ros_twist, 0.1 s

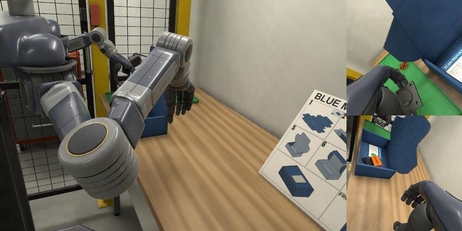R 396 -202 1024, 0 1 -100, 57 82 0, 46, tips 14 17 124, 21 78 125, 4 77 125, -13 77 122, -27 80 109. L 381 333 968, 0 0 -100, -98 20 -1, 53, tips 15 -11 124, 24 -78 126, 6 -79 125, -10 -43 56, -22 -42 51. Base. Camera 113 -823 1321, 38 83 -40, 92 -39 6

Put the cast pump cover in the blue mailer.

right_twist: {linear: {x: 0.000, y: 0.000, z: 0.000}, angular: {x: 0.00, y: 0.00, z: 0.00}}
right_gripper: {position: 0.046}
right_thumb: {thumb_x: 0.000, thumb_y: 0.000, thumb_z: 0.000}
right_index: {index_x: 0.000, index_y: 0.000, index_z: 0.000}
right_middle: {middle_x: 0.000, middle_y: 0.000, middle_z: 0.000}
right_ring: {ring_x: 0.000, ring_y: 0.000, ring_z: 0.000}
right_little: {little_x: 0.000, little_y: 0.000, little_z: 0.000}
left_twist: {linear: {x: -0.029, y: -0.239, z: 0.009}, angular: {x: 0.04, y: 0.01, z: 0.03}}
left_gripper: {position: 0.039}
left_thumb: {thumb_x: 0.000, thumb_y: 0.000, thumb_z: 0.000}
left_index: {index_x: 0.000, index_y: 0.000, index_z: 0.000}
left_middle: {middle_x: 0.000, middle_y: 0.000, middle_z: 0.000}
left_ring: {ring_x: 0.000, ring_y: 0.000, ring_z: 0.000}
left_little: {little_x: 0.000, little_y: 0.000, little_z: 0.000}
cmd_vel: {linear: {x: 0.000, y: 0.000}, angular: {z: 0.00}}
